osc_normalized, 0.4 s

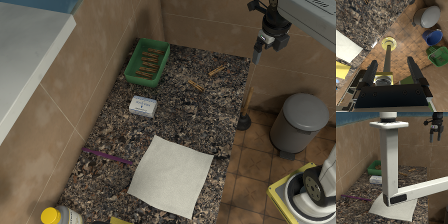R 471 -87 1196, 0 0 -100, 8 -100 0, 68. Camera 96 375 1834, 47 -18 -86, -47 -88 -7

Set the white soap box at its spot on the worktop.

[0.269, 0.502, -0.212, 0.004, -0.004, 0.242, -1.00]
